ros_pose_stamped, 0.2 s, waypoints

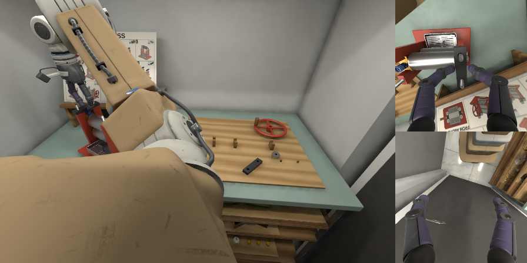R 346 -216 298, 0 0 -100, 0 100 0, 126, tips 0 -74 146, 0 74 147. L -254 699 189, 0 2 -100, -76 65 1, 25, tips 0 22 145, 0 -20 146. Base. Head 80 36. Camera 44 89 479, 14 79 -59, 99 -17 0
right_pose: {position: {x: 0.3461, y: -0.2156, z: 0.2980}, orientation: {x: 0.000, y: -1.000, z: 0.000, w: 0.000}}
right_gripper: {position: 0.1261}
right_thumb: {thumb_x: 0.0000, thumb_y: -0.0744, thumb_z: 0.1461}
right_index: {index_x: 0.0000, index_y: 0.0737, index_z: 0.1467}
left_pose: {position: {x: -0.2540, y: 0.6986, z: 0.1892}, orientation: {x: -0.417, y: 0.909, z: 0.007, w: 0.002}}
left_gripper: {position: 0.0253}
left_thumb: {thumb_x: 0.0000, thumb_y: 0.0222, thumb_z: 0.1454}
left_index: {index_x: 0.0000, index_y: -0.0197, index_z: 0.1457}
base: {forward: 0.0000, left: 0.0000, turn_left: 0.000}
head: {pan: 1.399, tilt: 0.632}

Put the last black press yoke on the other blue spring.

right_pose: {position: {x: 0.3461, y: -0.2156, z: 0.2980}, orientation: {x: 0.000, y: -1.000, z: -0.001, w: 0.000}}
left_pose: {position: {x: -0.2537, y: 0.6989, z: 0.1987}, orientation: {x: -0.417, y: 0.909, z: 0.007, w: 0.003}}
left_gripper: {position: 0.0309}
left_thumb: {thumb_x: 0.0000, thumb_y: 0.0240, thumb_z: 0.1454}
left_index: {index_x: 0.0000, index_y: -0.0237, index_z: 0.1467}
base: {forward: 0.0001, left: 0.0000, turn_left: 0.000}
